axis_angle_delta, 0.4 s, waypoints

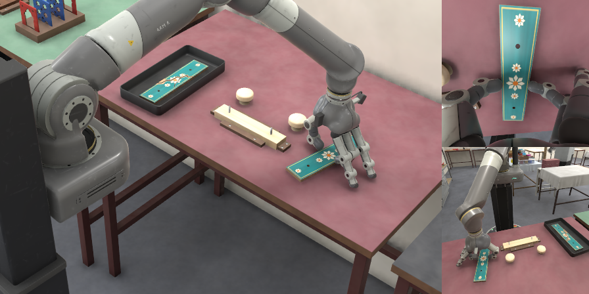R 698 -204 811, 0 0 -100, -16 -99 0, 47, tips 0 -36 158, 30 118 163, 0 34 160, -30 116 164. Base. Camera -556 -960 1988, 58 52 -63, 69 -73 3

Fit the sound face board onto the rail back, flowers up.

position: 0.0 0.0 0.9; gripper: 3.1; thumb: 0.0 0.6 -0.2; index: 0.0 -0.5 0.4; middle: 0.0 -0.9 -0.3; ring: 0.0 -0.5 0.3
base: 0.0 0.0 0.0
